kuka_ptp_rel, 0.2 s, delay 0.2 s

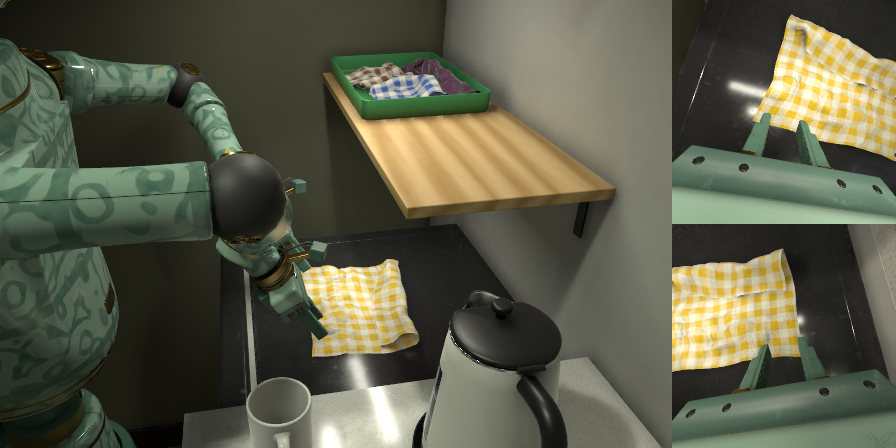R joints 95 3 -129 97 -150 71 97, 470 -10 61, 51 0 -86, -1 -100 0, 38. L joints 80 44 -111 113 54 -73 -69, 477 195 61, 51 -1 -86, 0 -100 1, 37. Torso joints 406. Base. Camera 348 -768 679, 18 86 -48, 98 -21 -1

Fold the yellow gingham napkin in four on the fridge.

R: PTP_REL {A1 -1.07, A2 -0.54, A3 -0.09, A4 -1.22, A5 -0.29, A6 0.78, A7 0.99}
R: GRIP(34.8)
L: PTP_REL {A1 -0.39, A2 1.02, A3 -0.47, A4 -1.30, A5 -1.57, A6 3.63, A7 -3.65}
